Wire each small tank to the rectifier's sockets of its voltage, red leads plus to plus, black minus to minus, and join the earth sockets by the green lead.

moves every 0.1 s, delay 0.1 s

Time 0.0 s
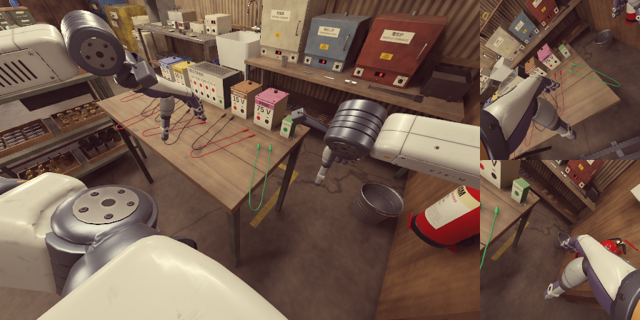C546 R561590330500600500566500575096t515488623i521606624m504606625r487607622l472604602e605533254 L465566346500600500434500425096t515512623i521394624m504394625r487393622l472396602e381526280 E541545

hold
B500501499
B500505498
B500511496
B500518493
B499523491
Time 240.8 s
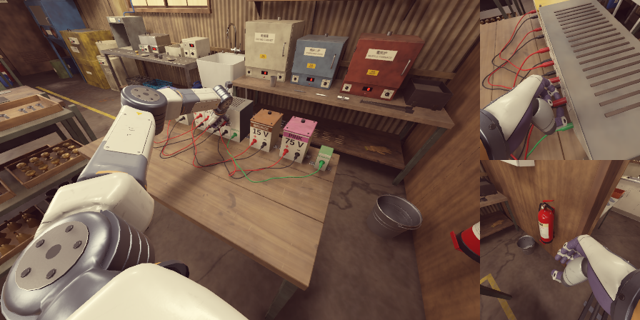C541 R631561276504586551600500491022t515529624i521565626m504565625r488566622l472568609e629540177 L481613445543586528585472456012t515472606i517434608m507456567r490458559l478459553e440548350 E539541

L489467482t501508502i499489499m499500506r500501504l500500503
L486461475t501506500i499495500m499500505r500500504l500500503
L483462470m500501504r500500502l500500502
L483465469r500500502
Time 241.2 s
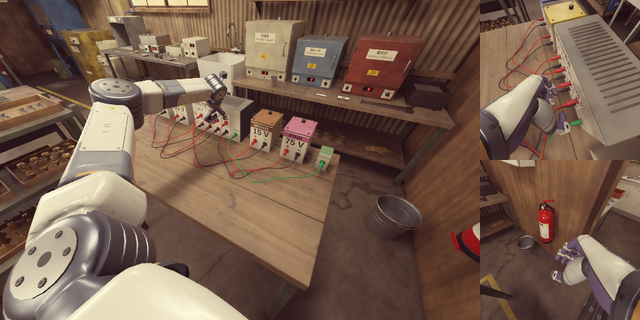C541 R631561276504586551600500491022t515529624i521565626m504565625r488566622l472568609e629540177 L476599436543586528585472456024t516480607i516425607m506456573r490459564l478460557e427543345 E539541

L484469472m500500501r500500502l501500501
L488476479r500500502l501500501
L491484486
L496493493l500501501
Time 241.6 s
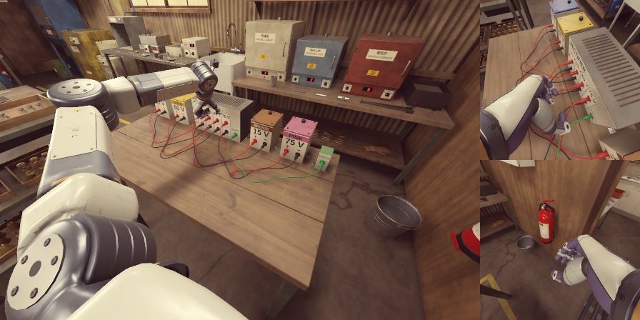C541 R631561276504586551600500491022t515529624i521565626m504565625r488566622l472568609e629540177 L471589427544585528585471456024t516480606i516425607m506456574r490459566l479460559e417542339 E539541

L499498497
hold
hold
hold
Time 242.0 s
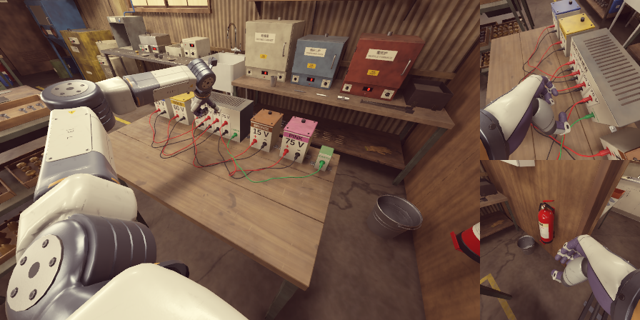C541 R631561276504586551600500491022t515529624i521565626m504565625r488566622l472568609e629540177 L470589426544585528585471456024t516480606i516425607m506456574r490459566l478461559e416542339 E539541

hold
hold
hold
hold
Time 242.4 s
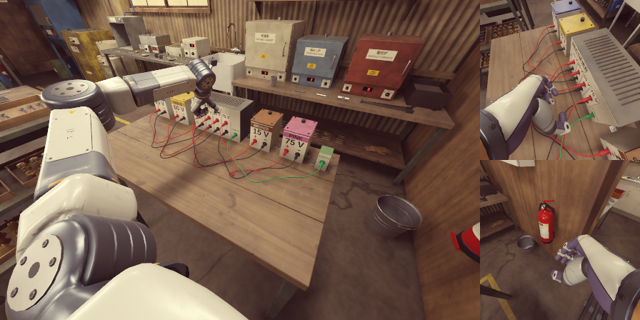C541 R631561276504586551600500491022t515529624i521565626m504565625r488566622l472568609e629540177 L471589426544586528585471456024t516480606i516425607m506456574r490459566l478461559e416542339 E539541

hold
hold
hold
hold
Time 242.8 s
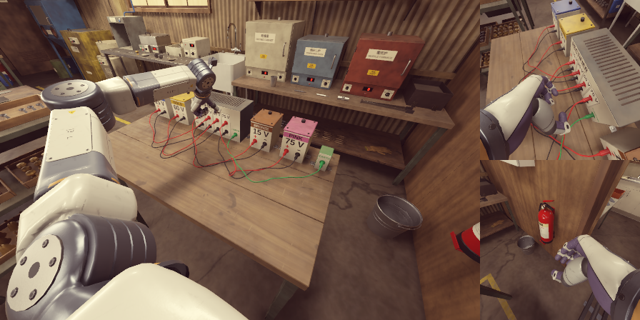C541 R631561276504586551600500491022t515529624i521565626m504565625r488566622l472568609e629540177 L471589426544586528585471456024t516480606i516425607m506456574r490459566l478461559e416542339 E539541

done
